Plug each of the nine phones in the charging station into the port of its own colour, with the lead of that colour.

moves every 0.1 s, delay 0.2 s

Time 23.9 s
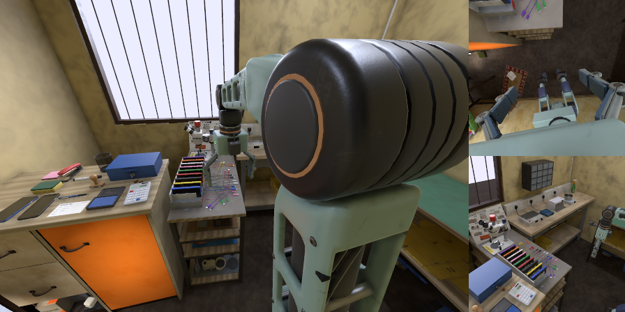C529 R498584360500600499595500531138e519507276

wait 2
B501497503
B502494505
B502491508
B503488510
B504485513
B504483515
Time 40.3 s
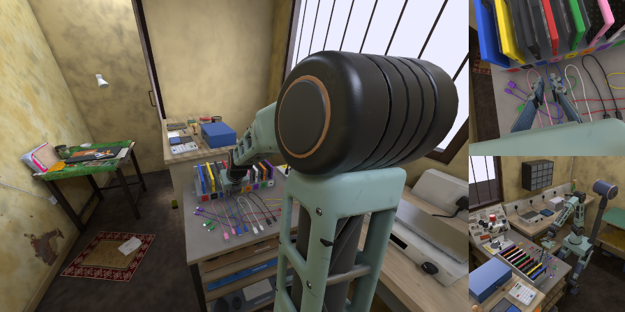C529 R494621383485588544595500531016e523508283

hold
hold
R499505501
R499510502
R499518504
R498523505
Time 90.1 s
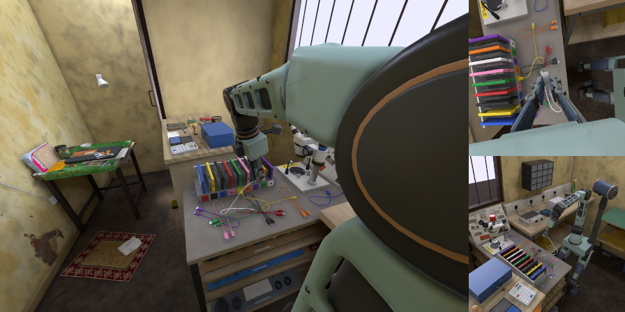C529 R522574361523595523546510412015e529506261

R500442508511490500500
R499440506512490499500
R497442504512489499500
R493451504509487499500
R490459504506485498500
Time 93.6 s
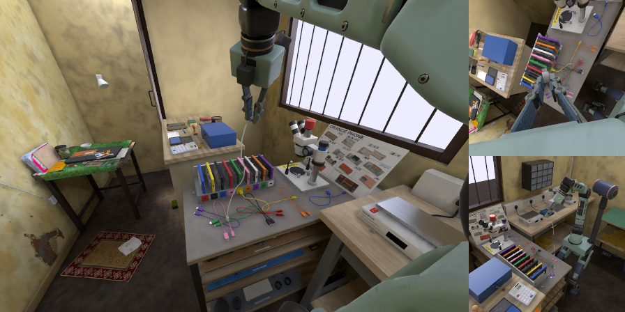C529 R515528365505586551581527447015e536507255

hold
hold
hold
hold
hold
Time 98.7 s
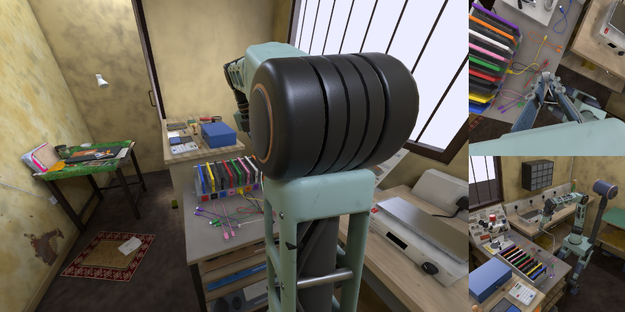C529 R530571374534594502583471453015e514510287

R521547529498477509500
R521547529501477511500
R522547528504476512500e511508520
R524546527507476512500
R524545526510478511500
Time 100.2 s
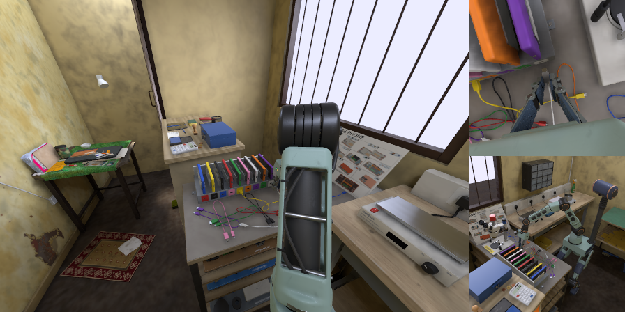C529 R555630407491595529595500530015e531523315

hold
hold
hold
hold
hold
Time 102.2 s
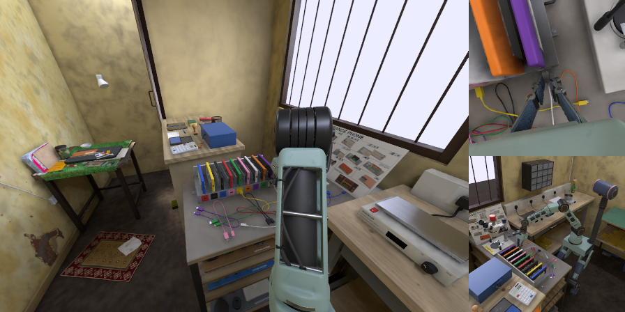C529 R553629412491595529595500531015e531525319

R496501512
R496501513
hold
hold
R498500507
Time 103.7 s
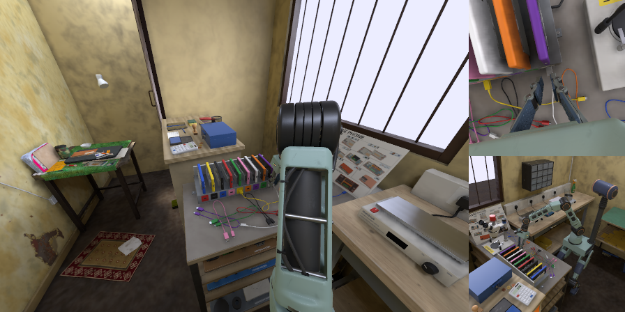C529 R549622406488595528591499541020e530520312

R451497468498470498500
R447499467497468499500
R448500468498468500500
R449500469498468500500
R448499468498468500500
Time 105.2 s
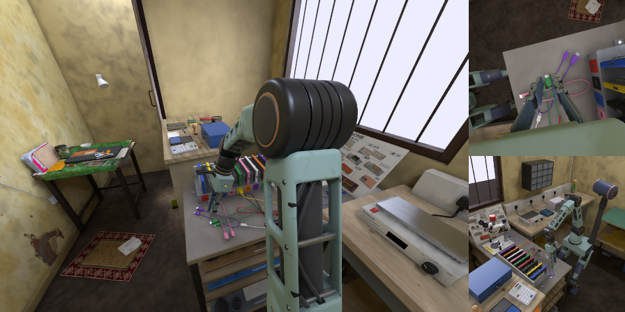C529 R477623362472595489463500593020e519513297

hold
R500500500
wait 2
R500505500500499500500
R500511499500498500500
R500517498500497500500
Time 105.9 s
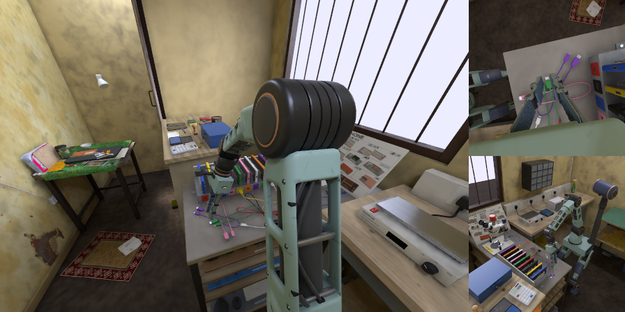C529 R477624362472595489463500593020e519513298

R499521497500497500500e495504510
R498520497500498500500
R497516497
R498510498
R498506499
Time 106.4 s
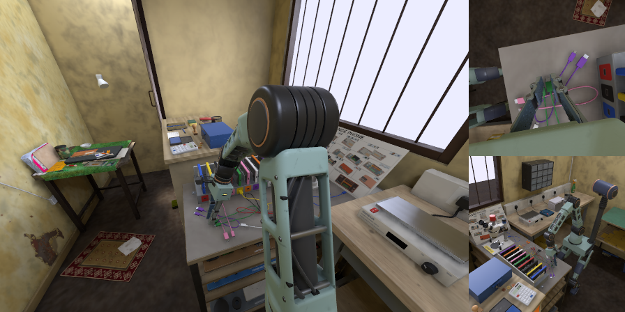C529 R476633360472595487459500591020e518515303

R499503500
R502501501
R505500502
R508500504
R509500505
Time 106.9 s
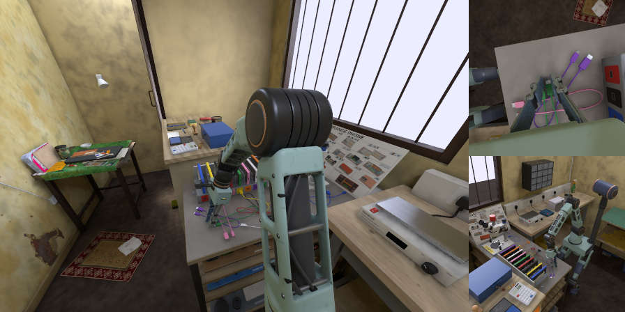C529 R476636360472595487459500591020e518516304

R510500505
R510501504
R509501504
R506502503
R503502502
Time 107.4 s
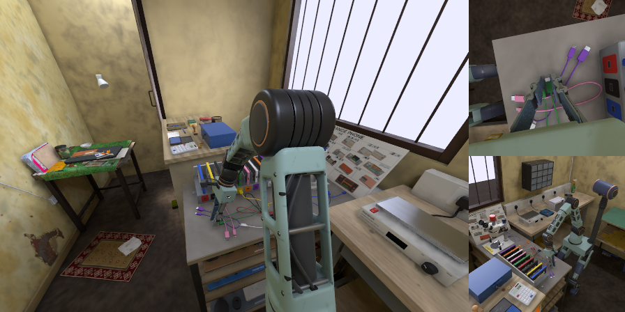C529 R481636363472595487459500591020e519516305

R502502501
hold
R501502500500499499480
R501502500
R501502500500500500500
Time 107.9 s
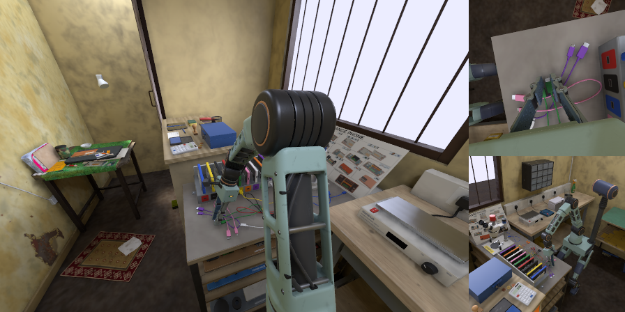C529 R482636363472595487459500591020e520516305

hold
hold
hold
hold
hold
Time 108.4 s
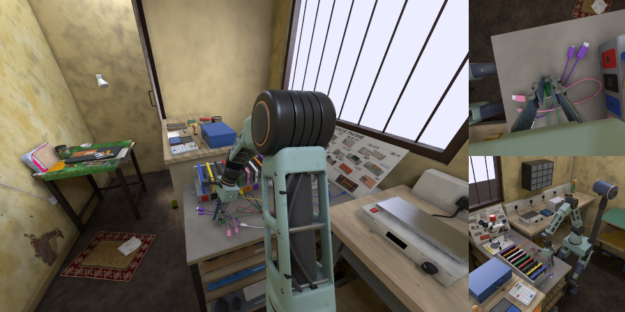C529 R482636363472595487459500591015e520516305

hold
R498499500500501500500
R495496500500503500500
R485495500500508500500
R477497501500513500500
R474500501500515500500
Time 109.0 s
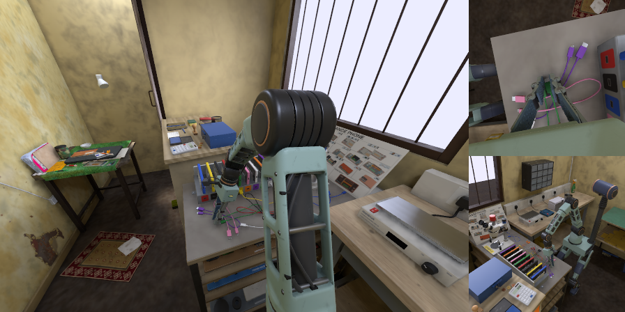C529 R481635363472595488462500592015e519516304

R477502501500513500510
R486504501500508500505
R495504501
hold
R502500500
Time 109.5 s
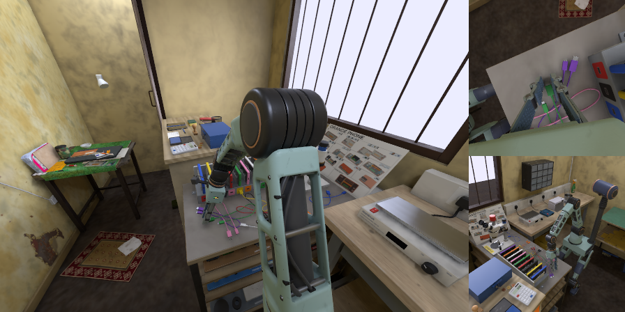C529 R470636364471595494482501598020e515516303

R506500501
R511499502
R511498502
R509498502
R505500501501500500500
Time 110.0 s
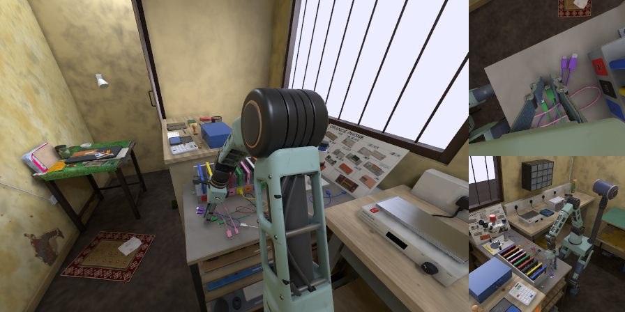C529 R473636364470595494482500598020e517516303

hold
R500500500500500500500
hold
hold
hold
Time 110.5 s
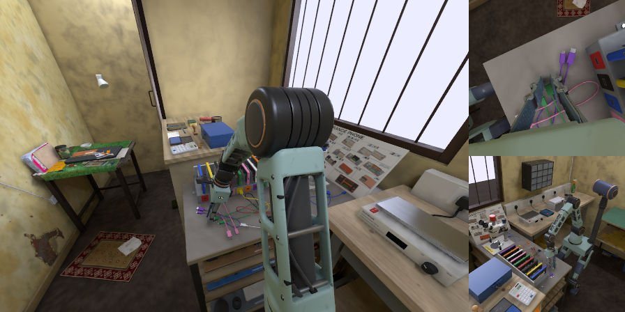C529 R475635365470595495482500598020e517515303

R500500500500496500500
R500500499500492500500
R500501499500488500500
R499502499499486500500
R499503499499489500500
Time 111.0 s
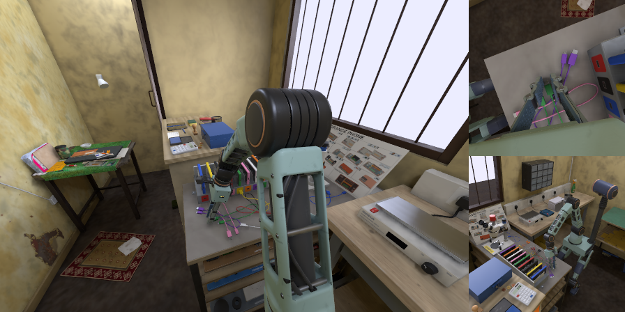C529 R475635365471595491471500596020e517516304

R499503499500494500500
R500502499500497500500
hold
hold
R500502500500500500490
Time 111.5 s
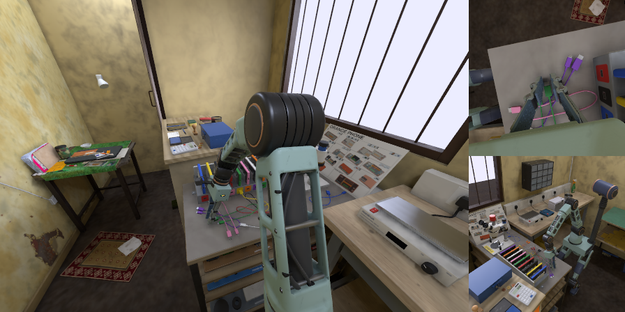C529 R475636364472595487460501592020e517517307

R500502500500500500490
R500502500500501500490
R500501500500501500487
hold
hold
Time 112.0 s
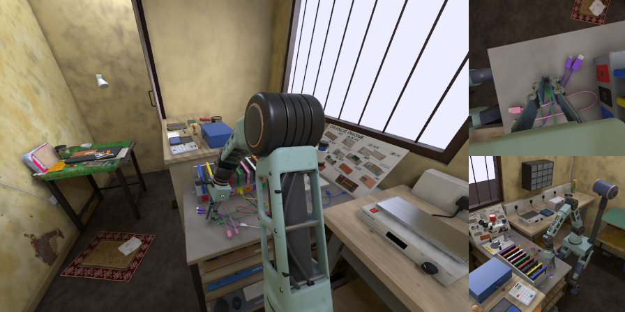C529 R475636364472595488460500592011e517517307

hold
hold
R497500500
R493499499
R487498498
R484499498500500500510
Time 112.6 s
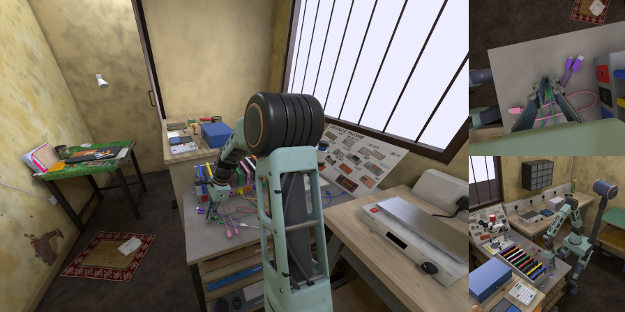C529 R474636364472595487461501592011e517517307

R487500498500500500509
R494500499
R498498500
R501494501
R504483502500502500500
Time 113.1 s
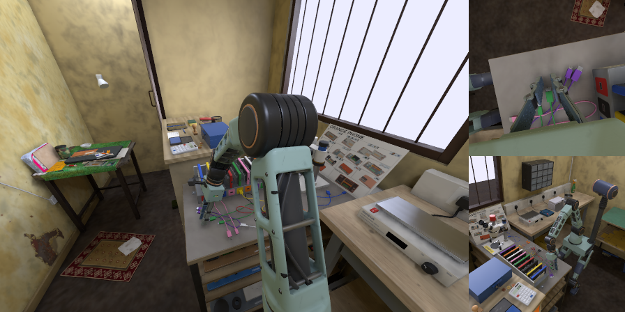C529 R469635364472595487461501592020e515518307

R507474503500504500500
R506474502500505500500
R504480502500506501500
R502489501
R501497500500501500500
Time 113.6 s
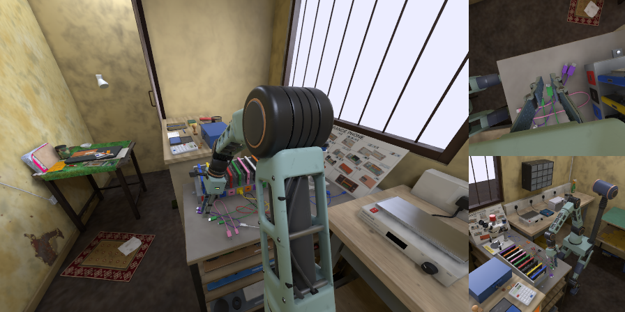C529 R471624365471595490467500595020e517514300

hold
hold
hold
R503504501
R507509502500499500500
R511516502500498500500
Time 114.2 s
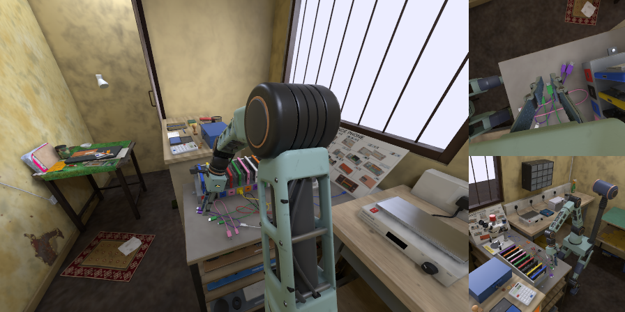C529 R471624365471595490468500595020e517514300

R512520502500498500500
R508521501
R503518499500499499500
R499512499
R498508499
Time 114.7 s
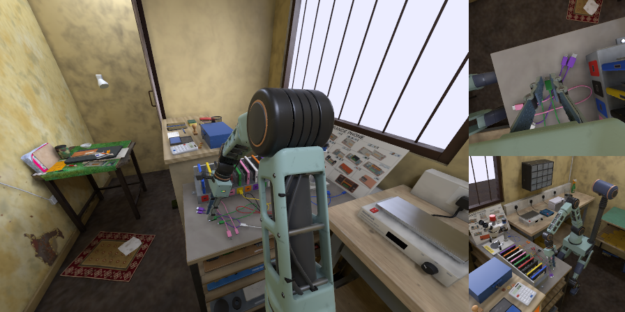C529 R476632365471595489466500594020e518516304

R500504500
R503501501
R507500503
R509500504
R510501504
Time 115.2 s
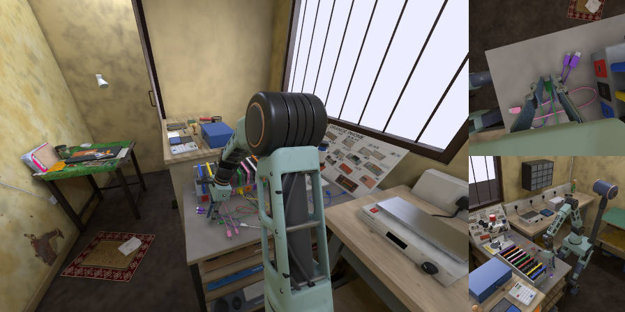C529 R476636365472595489465500594020e518517306

R509501503
R507502503
R505502502
R503502501500500500500
R502502501
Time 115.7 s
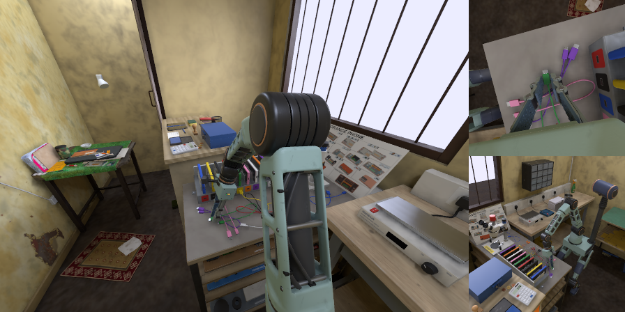C529 R480636367472595489465500594020e519517307

hold
hold
R501502500500500500490
R501502500500500500490
R500502500500500499490
R500502501500500499492
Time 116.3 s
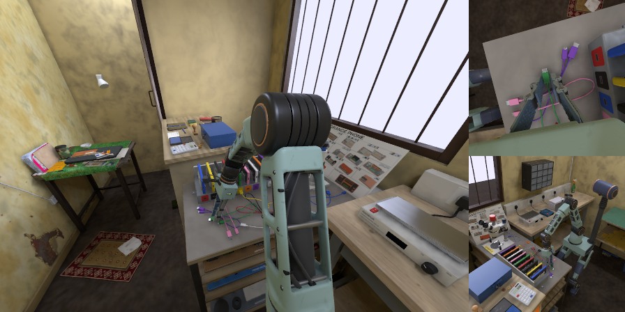C529 R481636367471595489465500594015e520518307

R500502501500500500492
R500502501501500500492
hold
hold
R499498502
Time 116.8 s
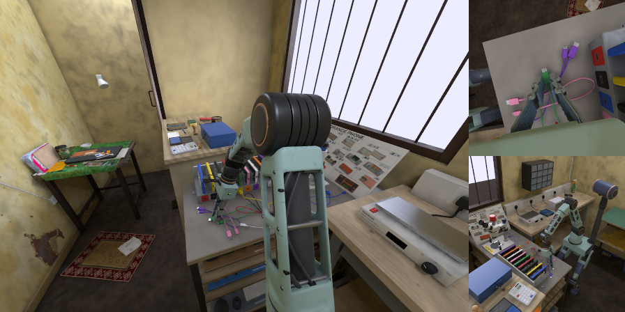C529 R481636367471595489465500594015e520518307

R499494504
R498487508500501500500
R500482513500502500500
R506475517500505500500
R514468519500510500500
